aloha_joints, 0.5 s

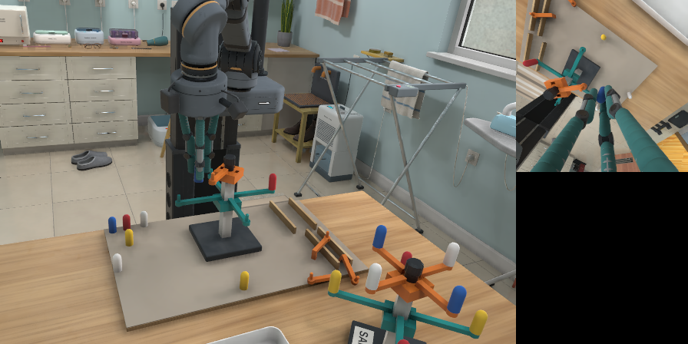R joints 4 28 42 67 -29 94 45, 562 -227 1091, -12 7 -99, 96 -25 -14, 18. Torso joints 860. Base. Camera 1320 -473 1467, -81 40 -43, 41 91 9
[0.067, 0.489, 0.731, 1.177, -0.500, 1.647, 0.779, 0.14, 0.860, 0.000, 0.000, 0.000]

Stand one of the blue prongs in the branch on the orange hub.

[-0.065, 0.622, 0.560, 1.452, -0.445, 1.513, 0.845, 0.07, 0.860, 0.000, 0.000, 0.000]
